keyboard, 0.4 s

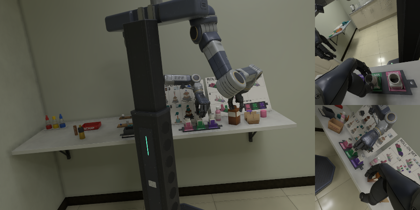R 400 391 1305, 0 100 0, -42 0 91, 49, tips 15 15 124, 24 79 126, 7 79 125, -10 40 66, -22 39 59. L 213 448 1437, -16 99 -6, -36 -1 93, 23, tips 15 -26 124, 24 -65 125, 6 -63 125, -10 -43 56, -22 -42 51. Base. Camera 532, -3 24 97, 99 12 0

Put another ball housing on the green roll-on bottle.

L> q1 x2 thumb -1 8 2 index 1 -6 1 middle 0 -3 1
